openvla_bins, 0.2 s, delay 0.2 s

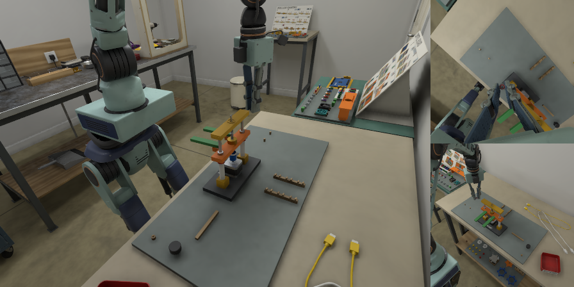R 110 -116 703, 8 84 53, 47 44 -77, 15. Base. Camera 475, -7 -84 -53

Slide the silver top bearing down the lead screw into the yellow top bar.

112 131 103 125 106 112 20 128 128 128
